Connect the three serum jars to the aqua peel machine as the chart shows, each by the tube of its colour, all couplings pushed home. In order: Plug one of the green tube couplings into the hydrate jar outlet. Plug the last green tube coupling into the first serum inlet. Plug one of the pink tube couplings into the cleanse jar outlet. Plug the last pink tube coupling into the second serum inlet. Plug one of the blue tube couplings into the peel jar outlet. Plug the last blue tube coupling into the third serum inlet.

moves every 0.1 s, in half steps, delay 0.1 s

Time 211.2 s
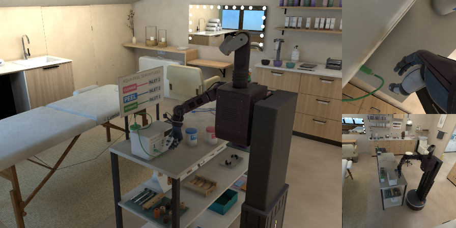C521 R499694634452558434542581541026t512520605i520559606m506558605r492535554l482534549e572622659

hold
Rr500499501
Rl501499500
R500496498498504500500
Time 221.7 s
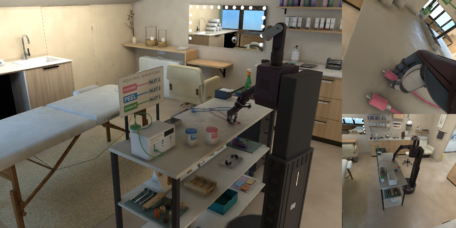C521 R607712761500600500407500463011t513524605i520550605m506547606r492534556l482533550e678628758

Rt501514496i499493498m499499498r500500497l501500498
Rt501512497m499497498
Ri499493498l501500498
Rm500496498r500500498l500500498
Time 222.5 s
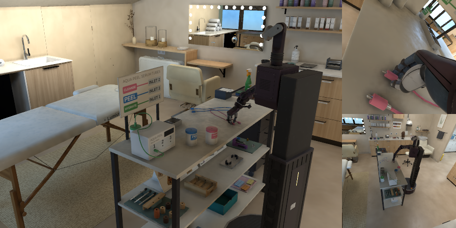C521 R607712761500600500407500463009t512527605i520549606m505548605r492534551l482533546e678628758

Rt503520493i498488496m499491496r500500498
R500492498r500501498l500501498
R500482498t503520493
R498464498t503521492
R499446496
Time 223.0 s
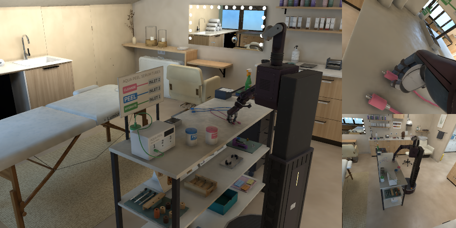C521 R607710761500600500407500463008t512527605i521548606m505547605r492534548l482534544e679626759

R499426496i497488495m500491495r500501499l500501499
R500418498
R500442498
hold
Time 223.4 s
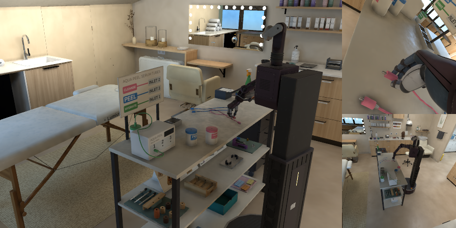C521 R607696761499600500407500463008t511527605i521548606m506547605r492535548l482535543e683617760

R499496496500500498500m499491496r499501499
hold
hold
hold
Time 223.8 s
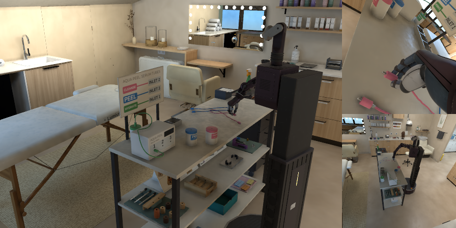C521 R607694761500600500407500463008t511527605i521547606m506547605r491536547l482535543e683616760

hold
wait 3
R489492496501496506500
R475484491503492513500
R456472485508486522500
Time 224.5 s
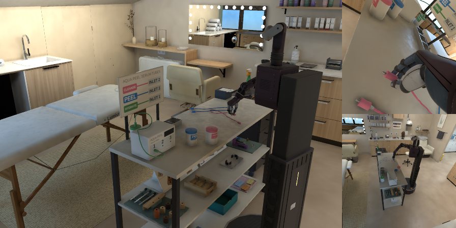C521 R605693761496600501408497461008t511527605i521547606m506547605r491536547l482535543e683617760

R439460477512478531500
R424450472514472540500
R414444469515468546500
R411446465514466548500
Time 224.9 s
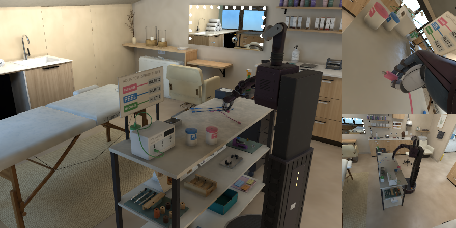C521 R590684756471595507419479444008t511527605i521547606m506547605r491536547l482535543e680620760

R415450459512466548500
R426460445510468547500
R437470429508470547500
R449480411506470548500
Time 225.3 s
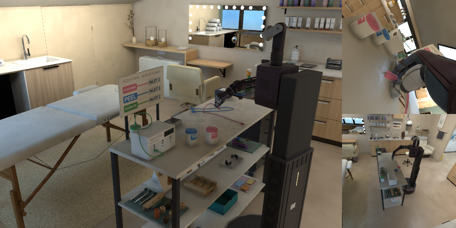C521 R574675746442581503443462427008t511527605i521547606m506547605r491536547l482535543e675631758

R456490399504470548500
R462496392504472548500
R462498390504472548500
R469498395506474546500
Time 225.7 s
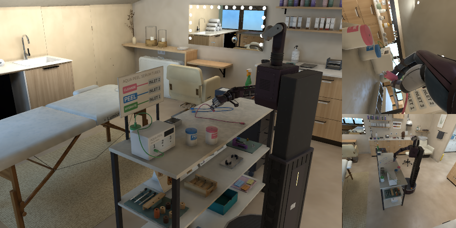C521 R566673726419558491473451417008t511527605i521547606m506547605r491536547l482535543e671648750

R477502397510478547500
R488504401519486547500
R500506406524492548500
R507508411528496549500
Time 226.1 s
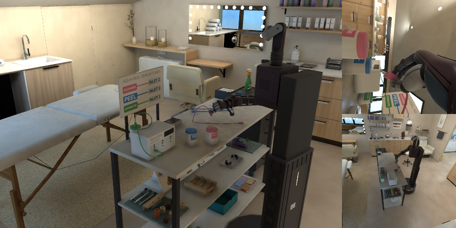C521 R563673704405528487500458409008t511527605i521547606m506547605r491536547l482535543e668662738

R510510414529498547500
R509510418527498545500
R507508430525500538500
R505506448518500528500
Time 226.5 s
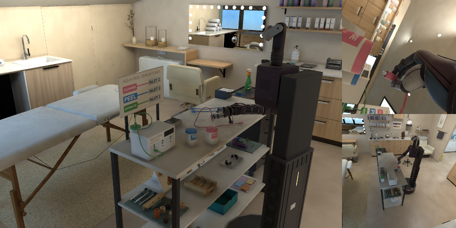C521 R564674691401504489510475404008t511527605i521547606m506547605r491536547l482535543e671672724

R503504466514500519500
R501502484
hold
hold
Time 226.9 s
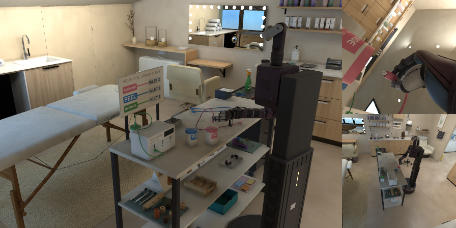C521 R565674687401496489512482402008t511527605i521547606m506547605r491536547l482535543e671674720

hold
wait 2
R498502500
hold
hold
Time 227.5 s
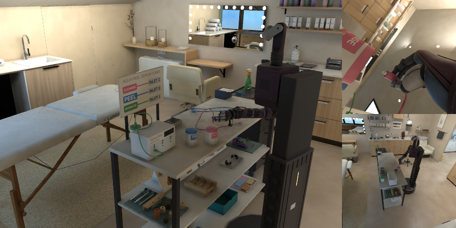C521 R565674687401496489512481402008t511527605i521547606m506547605r491536547l482535543e671674720

hold
R496506499
R494514501498500502500
R491524502496500501500
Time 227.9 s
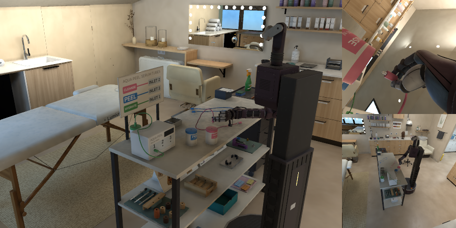C521 R565675687401496489512481403008t511527605i521547606m506547605r491536547l482535543e671674719

R491530502494500499500
R494526501
R496518501
R498510500
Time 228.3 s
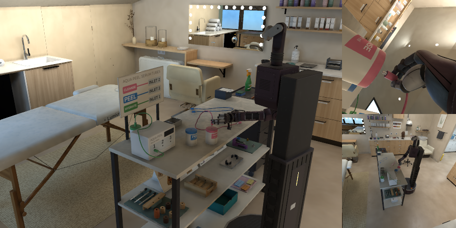C521 R564680688401496489512478403008t511527605i521547606m506547605r491536547l482535543e669676716

hold
hold
hold
hold
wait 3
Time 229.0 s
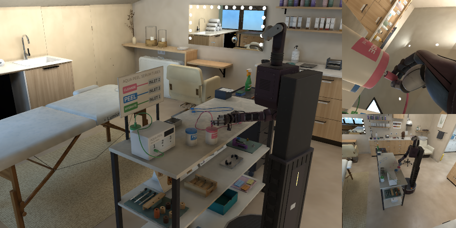C521 R564681688401496489512478403008t511527605i521547606m506547605r491536547l482535543e669676716

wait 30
R498504498498500500500
R498508498
R498508498
R500506498
R500508498
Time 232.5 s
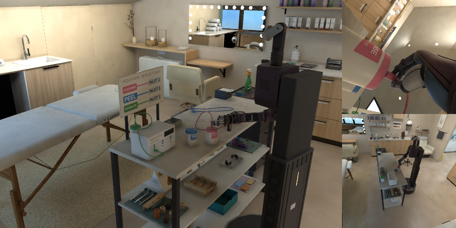C521 R564682688401496489512477403008t511527605i521547606m506547605r491536547l482535543e669676715

R498512500
R498512500
R498512500
R498514500
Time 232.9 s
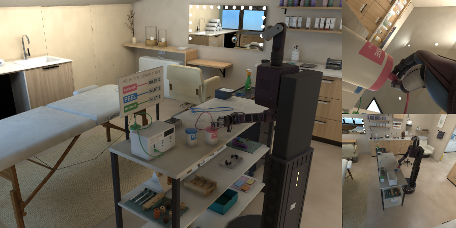C521 R564683688401496489512477403007t511527604i521547606m506547605r491536547l482535543e669677714

R498514500
hold
R498510502
hold
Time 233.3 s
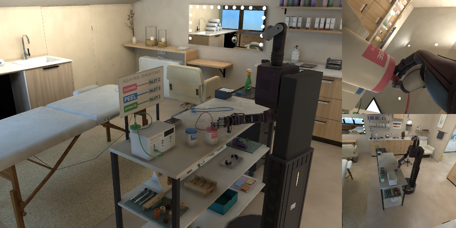C521 R564684687401495489512477403007t509528604i521547606m506548605r491536547l482535543e669677714

hold
hold
R497522505
R498534510
hold
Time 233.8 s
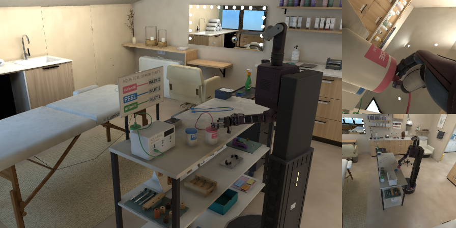C521 R564686688401495489512477403007t508529604i521548606m506549606r491536547l482535543e668677713

R496518507
hold
hold
R500506502t505515495i497491497m499491496
R498498500t502505499i499497499m500497499
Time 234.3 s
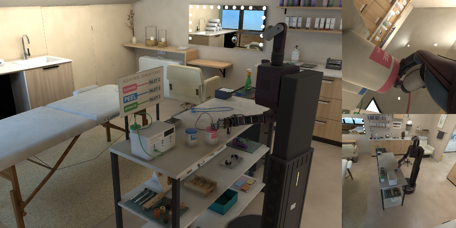C521 R564686688401495488513477404007t507529604i521548606m506549606r491536547l482535543e668677713

R498498498t500499500i500501500m500501500
R498498500t500497500i501503500m500503500
Rt500495500i500505500m500505500
R502498498t503490500i500511499m500510499r500499504l500499503
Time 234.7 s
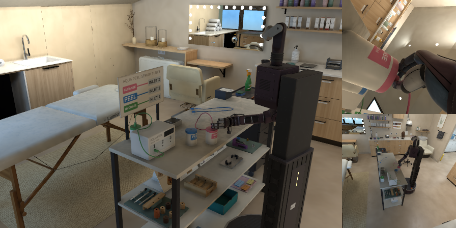C521 R564686688401496489512477403012t507527604i521551606m505551606r491536547l482535543e668677714

R512494501t504494500i499508499m500508499r500499503
R526488502t504497500i499505499m500504499r500498506l501498505
R542466505i499500500r500500503l500500503
R552446505r500500503
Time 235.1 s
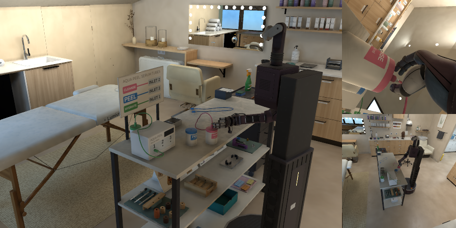C521 R568683688401496489511477403026t511520604i520559605m505559605r491534552l482533547e674676716

R546438504t501500500r500500502l500500501
R535446501
R516466499r500500502l501500501
Rl501500501
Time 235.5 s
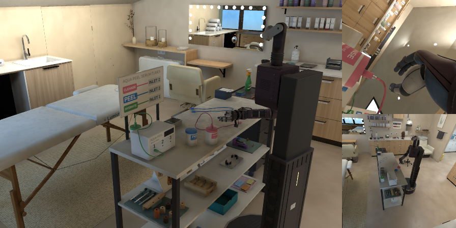C521 R576673689401496489511478403026t512520604i520558605m505559605r491534554l482533548e682672721

Rr500500501
hold
Rl500499501
R498500498500498500500
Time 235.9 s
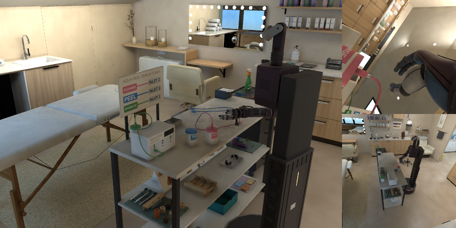C521 R576672689401496489512477403026t512520604i520558605m505559605r491534555l482533549e682672721

R500504498501496496500
R504512499504490493500
R512524501505484485500
R522534505509478477500e495468552
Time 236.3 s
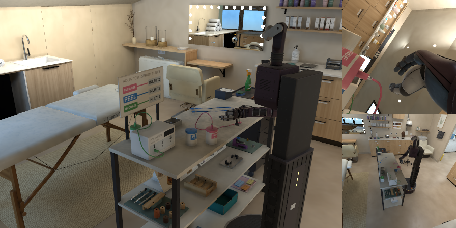C521 R577675689402501483517479404026t512520604i520558605m505559605r491534555l482533550e681671724

R532546513511476468500e496454569
R541556527515474460500e496442577
R553562548517476450500e499430580
R569566572520480443500e503416580
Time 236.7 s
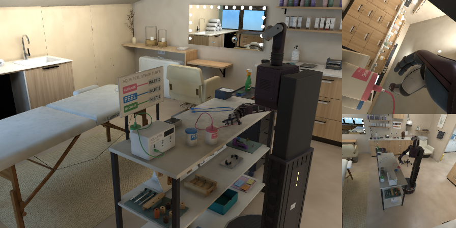C521 R588688695411533467528482406026t512520604i520558605m505559605r491534555l482533550e681660738

R582562595522486435500e512406578
R596556617523496431500e518398569
R606542635522506427500e526392559
R618526646522516427500e535390546
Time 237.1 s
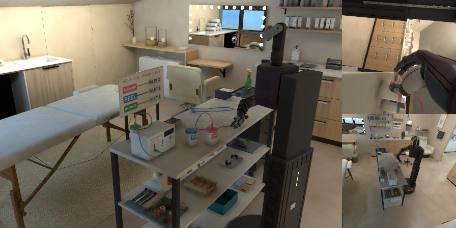C521 R608699720437573474520484403026t512520604i520558605m505559605r491534555l482533550e685640752

R624508647519524428500e542394533
R628494638517532432500e549402519
R627482623513536439500e550414507
R623474606512540445500e552424497
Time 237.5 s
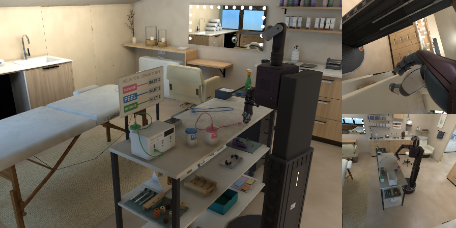C521 R631699744467594491496490401026t512520604i520558605m505559605r491534555l482533550e694621756

R611470585508540453500e549438490
R597470564504538462500e544452487
R582474546500532469500e538464486
R563480532501526478500e527476489
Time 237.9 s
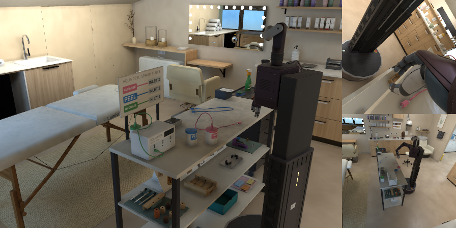C521 R652694759492600500469497405026t512520604i520558605m505559605r491534555l482533550e703611754

R543486519499518484500
R523492509500510490500
R510496502
hold
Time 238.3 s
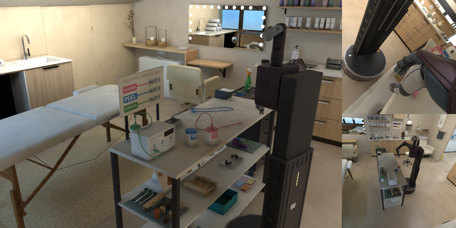C521 R659692762500600500461500408026t512520604i520558605m505559605r491534555l482533550e706609752

R498500498
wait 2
B499499503
B498496510
B495491520
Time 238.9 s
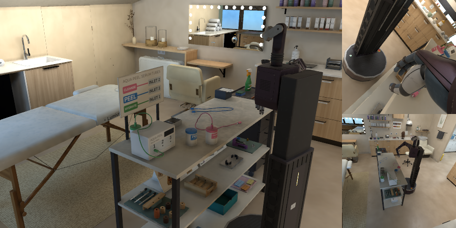C521 R658692762500600500462500407026t512520604i520558605m505559605r491534555l482533550e706609753

B493486531
B491482541
B489479550
B487475557
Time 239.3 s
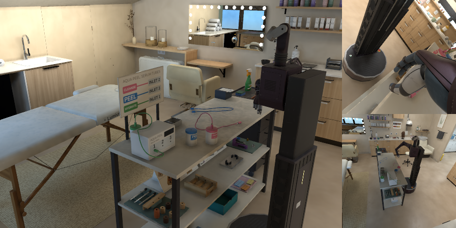C521 R652692764500600500475500403026t512520604i520558605m505559605r491534555l482533550e701609761

B486472564
B485469571
B485467574
B484465577
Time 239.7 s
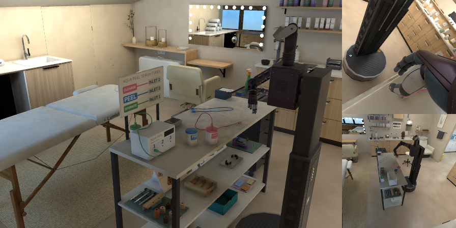C521 R642692766500600500494500400026t512520604i520558605m505559605r491534555l482533550e690609773

B483465580
B483465581
B484465580
B484465579
